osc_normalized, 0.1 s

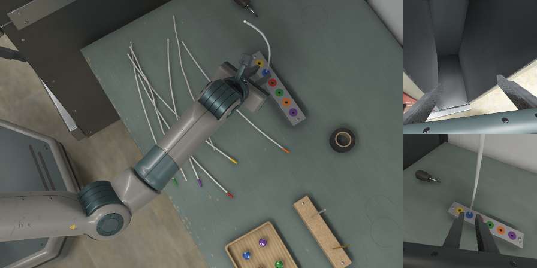R 896 -179 874, 61 29 -73, 43 -90 0, 26. L 354 246 741, 64 -24 -73, 1 -95 32, 128. Camera 548 -564 2096, 12 24 -96, 91 -42 0

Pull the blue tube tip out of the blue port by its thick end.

[0.029, 0.009, -0.028, 0.000, 0.000, 0.000, 0.60, 0.000, 0.000, 0.000, 0.000, 0.000, 0.000, -1.00]
